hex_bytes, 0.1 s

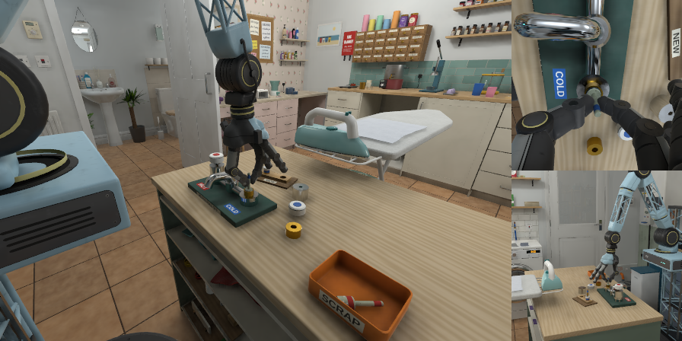R -21 289 606, 7 100 6, 78 -9 61, 0, tips 0 -14 175, 30 100 175, 0 9 178, -30 108 170. Camera 386, 0 40 92, 100 1 0

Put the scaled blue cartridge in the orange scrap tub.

8018067B5800800800FFF8008008008008008008008008008007F180B
